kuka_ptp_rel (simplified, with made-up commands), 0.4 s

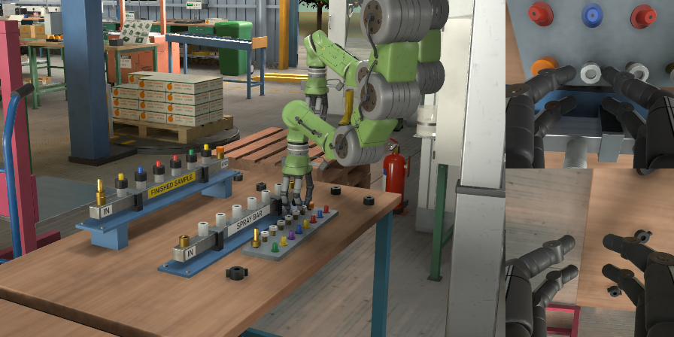R joints 40 -4 76 38 125 141 -5, 433 -496 204, 0 0 -100, 0 100 0, 28, tips 18 -22 147, 18 21 147, -18 21 147, -18 -21 147. L joints -46 4 25 71 137 124 86, 379 -114 39, 0 0 -100, 13 99 0, 25, tips 18 19 146, 18 -22 146, -18 -22 146, -18 22 146. Torso joints 789. Base. Camera -148 1669 633, 34 -91 -26, -94 -35 0

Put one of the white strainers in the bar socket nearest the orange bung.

R: GRIP(27.9)
L: PTP_REL {A1 -0.01, A2 -0.11, A3 -0.10, A4 0.04, A5 0.16, A6 -0.26, A7 0.16}
L: GRIP(11.9)
L: SET_thumb({thumb_x 0.0, thumb_y -6.0, thumb_z 0.0})
L: SET_index({index_x 0.0, index_y 4.4, index_z 0.0})
L: SET_middle({middle_x 0.0, middle_y 4.4, middle_z 0.0})
L: SET_ring({ring_x 0.0, ring_y -4.4, ring_z 0.0})
